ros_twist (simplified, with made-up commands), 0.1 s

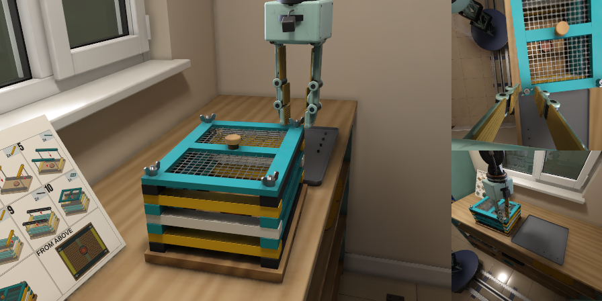R 628 -286 204, 0 0 -100, 96 29 0, 44. Base. Camera 31 433 492, 71 -60 -37, -66 -75 -5

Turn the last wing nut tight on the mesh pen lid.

twist: {linear: {x: 0.000, y: 0.000, z: 0.000}, angular: {x: 0.00, y: 0.00, z: 1.58}}
gripper: {position: 0.044}
cmd_vel: {linear: {x: 0.000, y: 0.000}, angular: {z: 0.00}}
